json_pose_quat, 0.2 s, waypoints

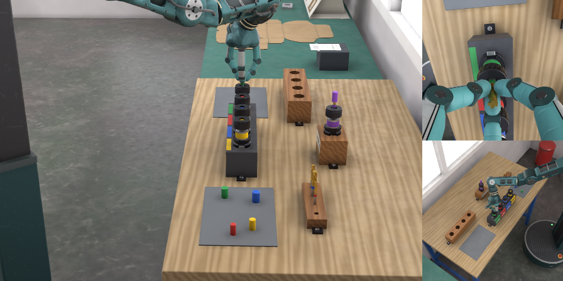R 627 86 171, 0 -1 -100, 30 -95 1, 5, tips 0 -11 152, 9 5 152, -8 5 152. Base. Camera -518 -1400 849, 52 74 -42, 82 -57 -1
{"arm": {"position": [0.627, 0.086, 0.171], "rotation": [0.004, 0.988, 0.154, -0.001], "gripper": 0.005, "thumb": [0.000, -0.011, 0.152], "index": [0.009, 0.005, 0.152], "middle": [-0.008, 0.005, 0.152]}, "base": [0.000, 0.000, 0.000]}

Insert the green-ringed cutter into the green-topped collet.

{"arm": {"position": [0.626, 0.086, 0.169], "rotation": [0.004, 0.990, 0.141, -0.001], "thumb": [0.000, -0.012, 0.152], "index": [0.010, 0.005, 0.152], "middle": [-0.009, 0.005, 0.152]}}
